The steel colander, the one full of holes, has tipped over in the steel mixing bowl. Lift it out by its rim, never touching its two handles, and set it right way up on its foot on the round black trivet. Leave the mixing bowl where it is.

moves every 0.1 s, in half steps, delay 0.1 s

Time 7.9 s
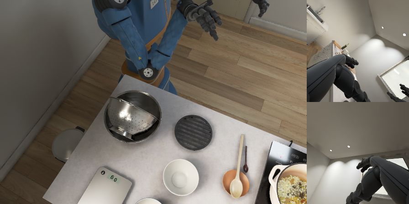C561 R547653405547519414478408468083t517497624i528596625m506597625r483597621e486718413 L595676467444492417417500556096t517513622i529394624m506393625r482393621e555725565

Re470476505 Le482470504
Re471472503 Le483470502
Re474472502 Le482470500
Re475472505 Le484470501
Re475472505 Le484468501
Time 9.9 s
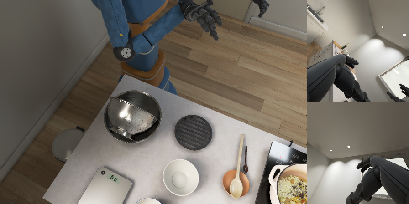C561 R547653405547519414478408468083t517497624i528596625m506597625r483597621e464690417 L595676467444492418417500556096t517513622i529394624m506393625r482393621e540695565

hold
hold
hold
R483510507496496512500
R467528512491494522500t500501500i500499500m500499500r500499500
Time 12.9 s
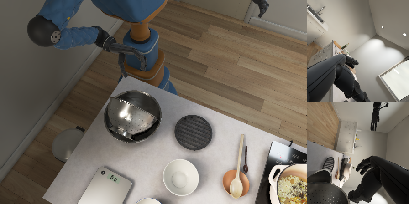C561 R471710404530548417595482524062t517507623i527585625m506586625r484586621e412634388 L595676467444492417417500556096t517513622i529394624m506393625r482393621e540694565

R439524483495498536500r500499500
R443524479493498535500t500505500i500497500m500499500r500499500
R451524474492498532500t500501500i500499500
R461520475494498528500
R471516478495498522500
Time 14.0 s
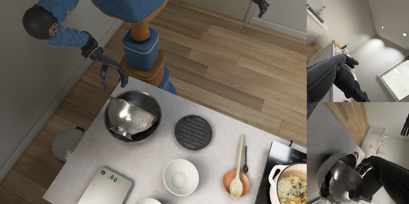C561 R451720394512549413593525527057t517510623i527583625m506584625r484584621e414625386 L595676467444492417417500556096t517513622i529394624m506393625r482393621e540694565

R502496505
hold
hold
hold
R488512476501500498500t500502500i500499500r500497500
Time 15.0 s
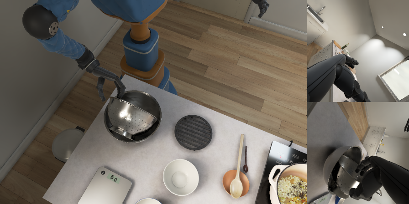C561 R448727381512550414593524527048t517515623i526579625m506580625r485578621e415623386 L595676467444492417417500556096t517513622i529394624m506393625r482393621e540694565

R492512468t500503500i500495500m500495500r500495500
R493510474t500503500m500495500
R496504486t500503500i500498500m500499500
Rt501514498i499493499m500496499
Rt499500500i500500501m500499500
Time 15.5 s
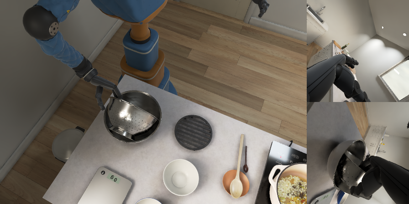C561 R446730373512550414593524527036t517521623i526573624m506574625r485572621e415624386 L595676467444492417417500556096t517513622i529394624m506393625r482393621e540694565

Rt500507498i500495499m500496499r500494500
Rt499498501i500499500m500499500r500498500
Rt500501501i500495500m500496500r500495500
R499498502t500501502m500496501r500495500
Rt500503500i500496500m500496500
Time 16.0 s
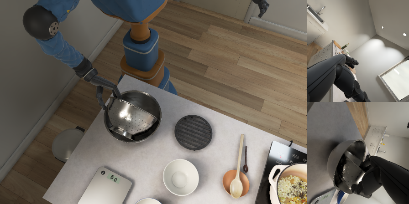C561 R446730374512550414593524527026t517526623i525567625m506570624r486568621e415624386 L595676467444492417417500556096t517513622i529394624m506393625r482393621e540694565

Rt500505500i500495500m500495500r500495500
Rt500505500i500495500m500495500r500495500
Rt500504500i500495500m500495500r500495500
Rt500505500i500495500m500495500r500495500
Rt500505500i500495500m500495500r500495500
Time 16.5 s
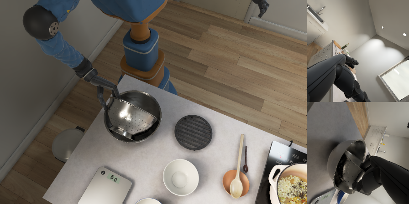C561 R446730373512550414593524527013t517532624i525560625m506562625r486560621e415624386 L595676467444492417417500556096t517513622i529394624m506393625r482393621e540694565

Rt500505500i500495500m500495500r500495500
Rt500500499i499495500m500495500r500499500
Rt500499499i500495500m500495500
Rm500495500
Rt501512497i500495498m500498499r500497499
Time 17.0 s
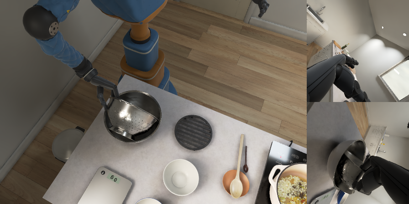C561 R446730373512550414593524527005t517532624i524553625m506554625r487557621e415624386 L595676467444492417417500556096t517513622i529394624m506393625r482393621e540694565

Rt503526491i499489494m500496497r500496498
Rt505536483i499483491m500494495r500495498
Rt505535483m500493496r500494498
Ri499482491
R500496504
Rr501493497
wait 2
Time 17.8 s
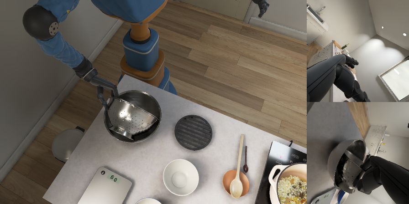C561 R446730373512550414593525527000t517537623i524551624m506552623r487557621e415624386 L595676467444492417417500556096t517513622i529394624m506393625r482393621e540694565

R501470503
R501442498501500498500
R506422494507502495500
R511412492515504490500t505532484i499483492m500492495r501490496
R517420493521508486500e529408504
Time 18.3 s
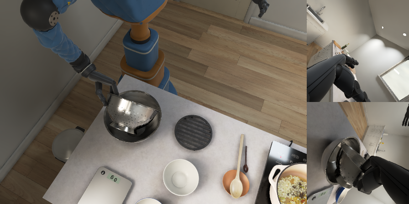C561 R447718372512554417594522527000t516537623i524550623m506553624r486559622e419613384 L595676467444492417417500556096t517513622i529394624m506393625r482393621e540694565

R523438494526514485500
R527454496528516481500
R532464499527516478500
R537474499526516477500
R540480501526518477500i499484492r501489495
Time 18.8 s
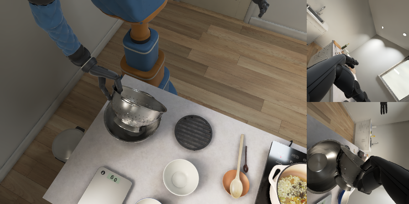C561 R455706371511572432599501517000t516537623i524551624m506553623r486559622e425594386 L595676467444492417417500556096t517513622i529394624m506393625r482393621e540693565

R544486503526518477500
R547492505524516476500
R551498507522516475500
R553502507520518475500
R556506509518520474500
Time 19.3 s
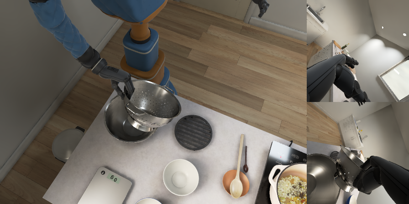C561 R468705372517584449598479498000t516537623i524551624m506553623r486558622e424593387 L595676467444492417417500556096t517513622i529394624m506393625r482393621e540693565

R560510511518520474500
R559514513516518474500
R553514512512516477500
R532506508507510486500
R509498505501504494500
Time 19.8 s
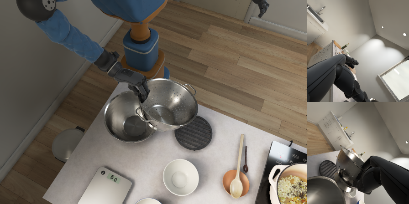C561 R483710374527587459589461477000t517537623i524551624m506553623r486558622e419606385 L595676467444492417417500556096t517513622i529394624m506393625r482393621e540693565

hold
hold
R538502509503508490500
R579512513507518483500
R596524515508522481500
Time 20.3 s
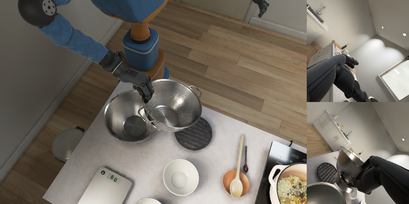C561 R490711375529587460586458471000t517537623i524551624m506553623r487557622e418610385 L595676467444492417417500556096t517513622i529394624m506393625r482393621e540693565

R595536517508522481500
R591548516509522480500
R582558516509522480500 L497496505
R570570517506520480500
R560580516505518482500
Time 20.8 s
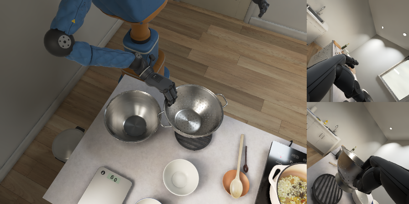C561 R514725378534586461570449450000t517537623i524551624m506552623r487556621e419646388 L595676467444492417417500556096t517513622i529394624m506393625r482393621e540693565

R543584514505514487500m500493497r501491495
R526578511503510490500
R511566508499506493500
R504550505
R501536503m500494497r500494497
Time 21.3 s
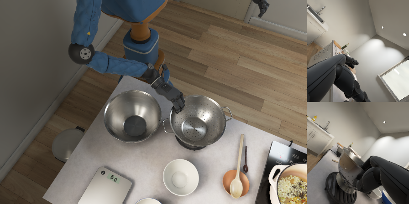C561 R523747380537584461560446441000t517537623i524552624m506552623r487555620e428672400 L595676467444492417417500556096t517513622i529394624m506393625r482393621e540693565

R500526504
R500512504
hold
hold
hold
R496500503502500501500t502517494i499491496m500497498r500497499
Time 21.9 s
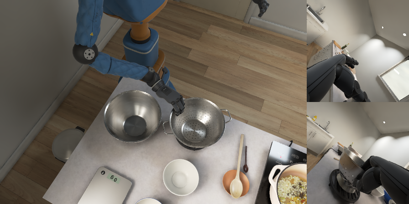C561 R523752380538584460560445442000t517537623i524552624m506552623r487555620e430676403 L595676467444492417417500556096t517513622i529394624m506393625r482393621e540693565

Rt500499500i500499500m500499500r500500501
R499500502i500501500m500501500r500501500
Rt500498500i500501500m500501500r500502499
Rt500499500i500502500m500502500r500502499
Rt500498500i500502500m500503500r500503500
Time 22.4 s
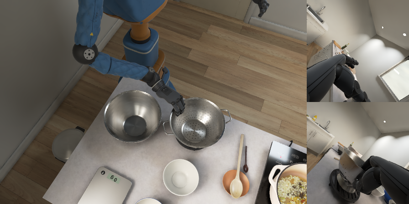C561 R523752380537584461560446441002t517535623i524554625m506554624r487557620e430676403 L595676467444492417417500556096t517513622i529394624m506393625r482393621e540693565

Rt500492500i501511499m500510500r499509500
Rt500489501i501515499m500514501r499510500
Ri501514500r499509501
Rt499496500i501506500
Rm500502500
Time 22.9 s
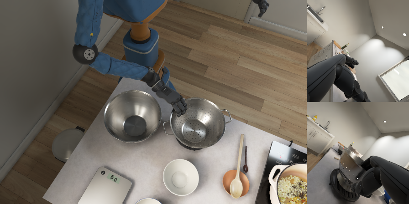C561 R523752380537584461560446441027t517525624i526569624m506567625r486568620e430676403 L595676467444492417417500556096t517513622i529394624m506393625r482393621e540693565

Ri500499500
R497486505t500495500i500504501m500505500r500504500
R493464510t500489500i501509500m500510500r499510500
R488444514t500495500i500504500m500505500r500505500
R485430519t500493500i501507500m500507500r499507500
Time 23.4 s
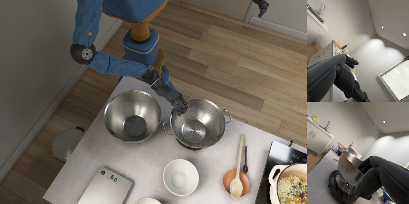C561 R522747381537584461560446441042t517518623i526576625m506576625r485576621e429674402 L595676467444492417417500556096t517513622i529394624m506393625r482393621e540693565

R481422524t500497500i500503500m500503500r500502500
R475414530t500492500i501508500m500508500r499508500
R467414537t500497500i500503500m500503500r500503500
R461418543t500493500i501507500m500507500r499507500
R459428548t500497500i500503500m500503500r500503500
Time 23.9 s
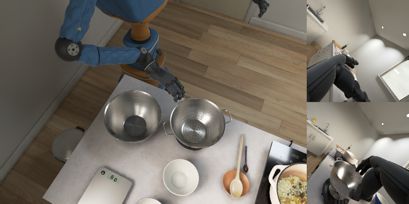C561 R516726389537584461560446441056t516511623i527583625m506583625r484583621e421662395 L595676467444492418417500556096t517513622i529394624m506393625r482393621e540693565

R458440550t500492500i501507500m500507500r499507500
R466458539t500489500i501510500m500511500r499511500
R483480520i501509500
hold
hold
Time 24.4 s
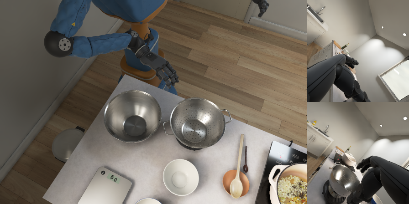C561 R508715398537584461560446441081t516498624i528595625m506596625r483596621e416652392 L595676467444492417417500556096t517513622i529394624m506393625r482393621e540693565

hold
hold
hold
hold
hold
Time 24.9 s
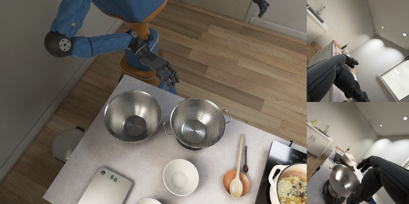C561 R508715397537584461560446441083t516497623i528596625m506597625r483597621e416652392 L595676467444492417417500556096t517513622i529394624m506393625r482393621e540693565

hold
hold
hold
hold
hold
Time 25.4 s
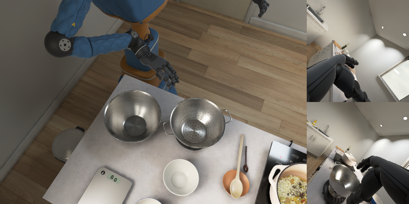C561 R508715397537584461560446441083t516497623i528596625m506597625r483597621e416653392 L595676467444492417417500556096t517513622i529394624m506393625r482393621e540693565

done
